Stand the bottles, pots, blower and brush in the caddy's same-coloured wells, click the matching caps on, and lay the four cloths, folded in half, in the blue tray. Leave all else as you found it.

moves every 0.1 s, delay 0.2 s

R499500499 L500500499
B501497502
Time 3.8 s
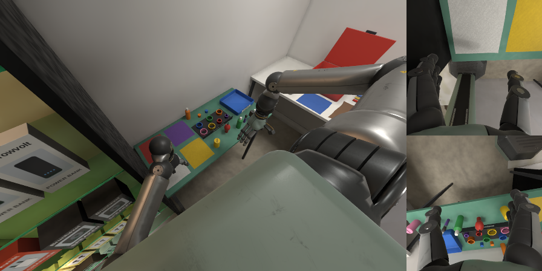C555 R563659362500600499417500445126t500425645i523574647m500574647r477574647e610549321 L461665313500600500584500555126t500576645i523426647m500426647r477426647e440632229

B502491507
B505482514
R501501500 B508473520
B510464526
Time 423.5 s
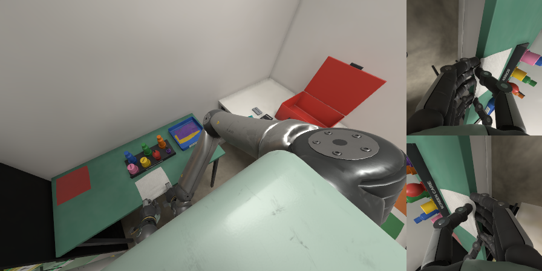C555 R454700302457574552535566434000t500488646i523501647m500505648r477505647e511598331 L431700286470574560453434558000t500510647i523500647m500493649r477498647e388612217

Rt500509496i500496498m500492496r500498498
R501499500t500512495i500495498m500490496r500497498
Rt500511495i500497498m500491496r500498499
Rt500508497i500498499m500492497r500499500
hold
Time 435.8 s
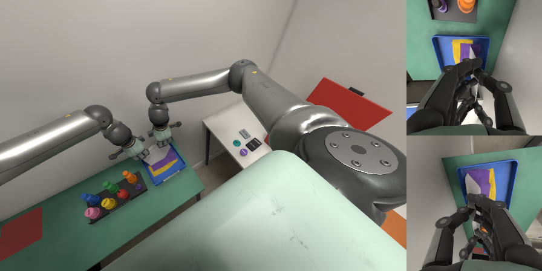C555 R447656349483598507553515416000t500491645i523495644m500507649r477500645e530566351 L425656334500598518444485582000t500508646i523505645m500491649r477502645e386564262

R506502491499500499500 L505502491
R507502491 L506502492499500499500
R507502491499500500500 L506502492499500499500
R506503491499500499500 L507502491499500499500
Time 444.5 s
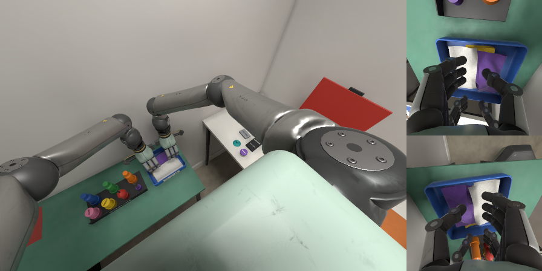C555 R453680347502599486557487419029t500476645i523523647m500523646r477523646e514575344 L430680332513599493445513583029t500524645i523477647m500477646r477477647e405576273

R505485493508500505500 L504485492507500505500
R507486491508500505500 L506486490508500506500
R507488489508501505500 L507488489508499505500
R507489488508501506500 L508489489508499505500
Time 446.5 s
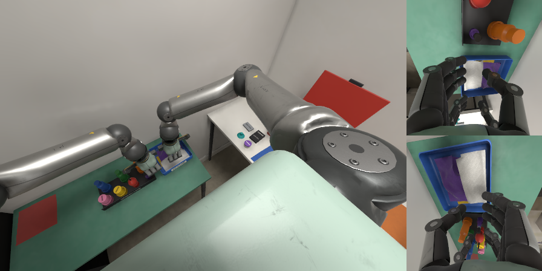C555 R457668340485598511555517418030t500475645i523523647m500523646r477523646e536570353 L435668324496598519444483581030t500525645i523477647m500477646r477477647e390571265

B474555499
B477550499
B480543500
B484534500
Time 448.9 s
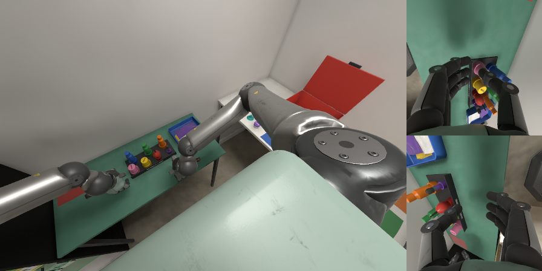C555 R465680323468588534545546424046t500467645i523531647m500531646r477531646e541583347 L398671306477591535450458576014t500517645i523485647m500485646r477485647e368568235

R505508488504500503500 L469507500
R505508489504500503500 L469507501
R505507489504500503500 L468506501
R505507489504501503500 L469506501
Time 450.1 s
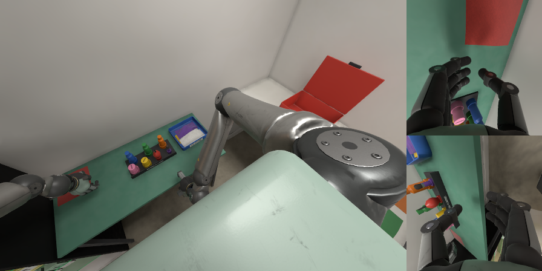C555 R471690310459577549538563433046t500467645i523531647m500531646r477531646e522585343 L356681308477591535450458576014t500517645i523485647m500485646r477485647e364567223

R503503494502500501500e484503492 L471506501
Re496502497 L474507501
L479507501
L484506501
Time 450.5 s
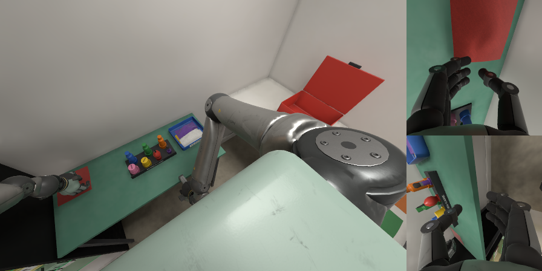C555 R473693307457574552537566435046t500467645i523531647m500531646r477531646e513587339 L342684309477591535450458576014t500517645i523485647m500485646r477485647e365569225

L488506501
L489507501
L489508501
L490508501
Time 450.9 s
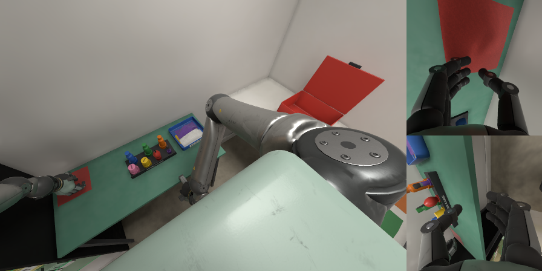C555 R473693307458574552537566435046t500467645i523531647m500531646r477531646e513588339 L335688309477591535450458576014t500517645i523485647m500485646r477485647e366572228

L491508500
L494506501500500501500
L497502501
hold
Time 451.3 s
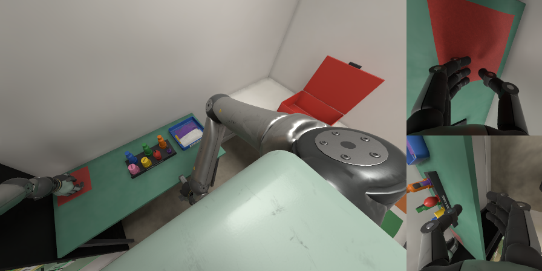C555 R473693307458574552537566435046t500467645i523531647m500531646r477531646e514588339 L330692310477591535450458576014t500517645i523485647m500485646r477485647e369576231

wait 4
L502499500
hold
L502498500
hold
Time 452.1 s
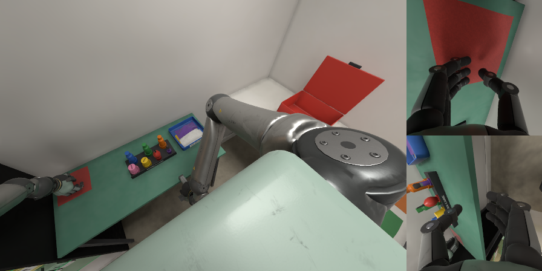C555 R473693307458574552537566435046t500467645i523531647m500531646r477531646e514588339 L329693310476591535450458576014t500517645i523485647m500485646r477485647e370577232

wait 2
L501502499
L500506498
L500506498
L501504499
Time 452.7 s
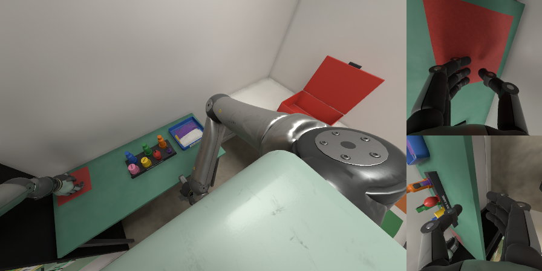C555 R473693307458574552537566435046t500467645i523531647m500531646r477531646e514588339 L329693310476591535450458576014t500517645i523485647m500485646r477485647e370577232

L501503499
L501503499
hold
Li500499500
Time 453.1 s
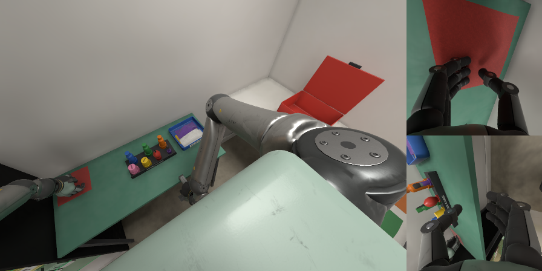C555 R473693307458574552537566435046t500467645i523531647m500531646r477531646e514588339 L329696310477591535450458576014t500517645i523485647m500485646r477485647e371579233

hold
hold
L506501497m500499501
L513501495
L520500492i500498501m500498501r500498501
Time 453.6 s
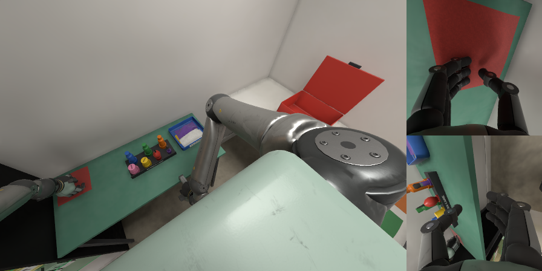C555 R472693307458574552537566435046t500467645i523531647m500531646r477531646e513588339 L329696310477591535450458576013t500517645i523486646m500486646r477486646e371580233

L526500490i500497501m500497501
L528500488m500496501r500497501
L528500488i500496501r500496501
L528500488m500496501
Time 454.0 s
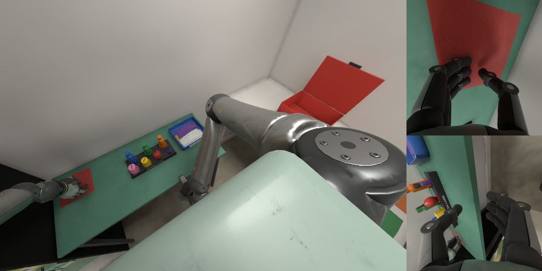C555 R473693307458574552537566435046t500467645i523531647m500531646r477531646e514588339 L336696307476591535450458576012t500517645i523487646m500487646r477487646e369578228

L528500489m500496501
L529500489m500496501r500496501e498498495
L528501488i500497501e498497495
L528501488r500496502
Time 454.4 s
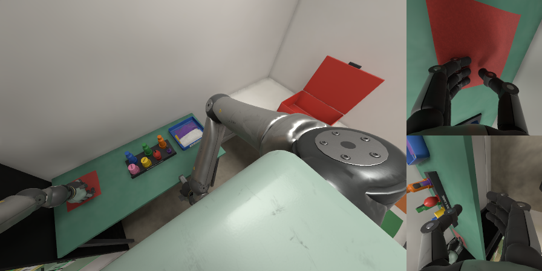C555 R473693307458574552537566435046t500467645i523531647m500531646r477531646e514588339 L346696303476590535450457575013t500517645i523485646m500486646r477486646e366576223

L528501488
L529501488500501499500i500497502m500496502
L529501488
L529501488i500496502
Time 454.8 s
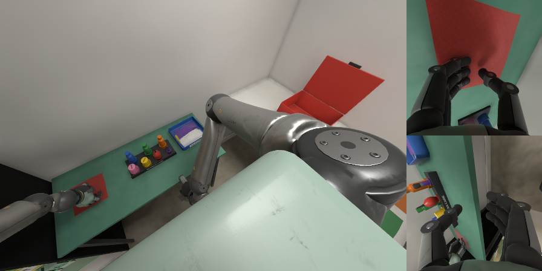C555 R472693307458574552537566435046t500467645i523531647m500531646r477531646e513588339 L357696298476590535450457575014t500517645i523485646m500485646r477486646e365575220

L529501488m500496501
L528501488i500496501r500495501
L528501488
L529501488499501500500i500496501m500496501
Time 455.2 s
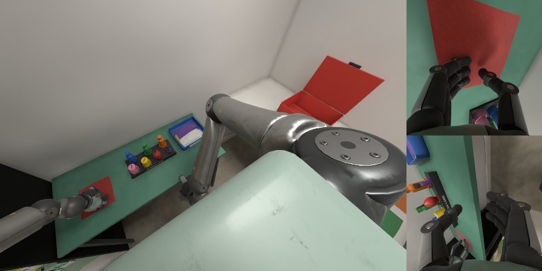C555 R472693307458574552537566435046t500467645i523531647m500531646r477531646e513588339 L368696294477590536450457576014t500517645i523486647m500485647r477485647e365576217

L529501488
L528501488i500496501r500496501
L528501488e502504502
L528501488e502504503
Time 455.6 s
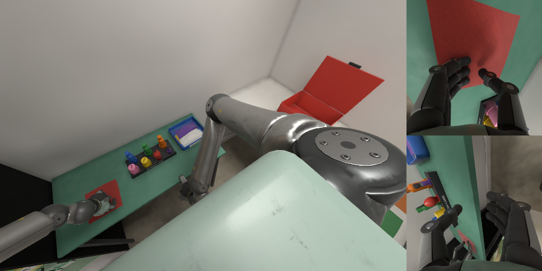C555 R472693307458574552537566435046t500467645i523531647m500531646r477531646e513588339 L379696289477591535451457576014t500517645i523485647m500485647r477485647e365577215

L526501489e502505503
L521501491
L515501493
L509501496
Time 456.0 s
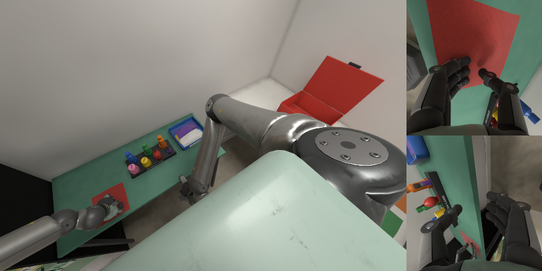C555 R472693307458574552537566435046t500467645i523531647m500531646r477531646e513588339 L389696285476590535451457576015t500517645i523485647m500485647r477485647e366579216

hold
L504501498i500496500
hold
L504501498
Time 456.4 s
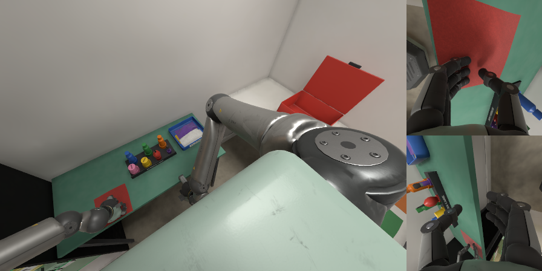C555 R472693307458574552537566435046t500467645i523531647m500531646r477531646e513588339 L392696284477591535451458576015t500517645i523485647m500485647r477485647e366579216

L508501500i500497501
L514501501
L519501502i500498501
L521501504m500497501
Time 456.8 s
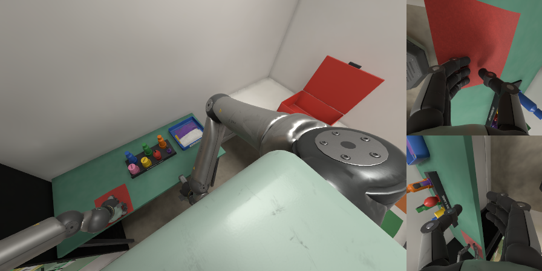C555 R472693307458574552537566435046t500467645i523531647m500531646r477531646e514588339 L394696284477591535451458576014t500517645i523484646m500485647r477485646e366580216

L520501505
L520501505
L522501507i500498502
L523501509i500499502
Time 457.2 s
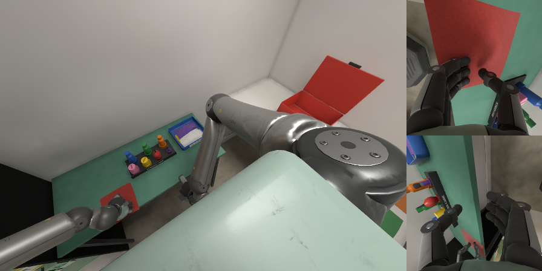C555 R472693307458574552537566435046t500467645i523531647m500531646r477531646e513588339 L401696286477591535451458576014t500517645i523484646m500485647r477485646e368582220

L524501511
L524501512i500498501
L524501513
L524501513r500497502
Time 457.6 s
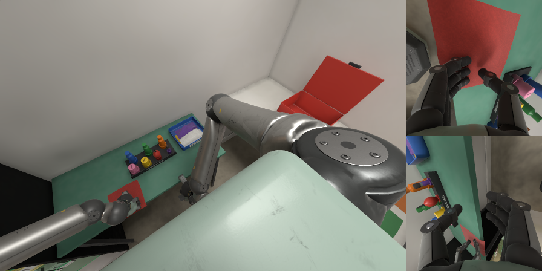C555 R472693307458574552537566435046t500467645i523531647m500531646r477531646e513588339 L409696290477591535451458576014t500517645i523486647m500485647r477485646e371586225

L524501513i500497501
L523502513e513509519
L524502513500501500500
L524501514i500496501r500495502
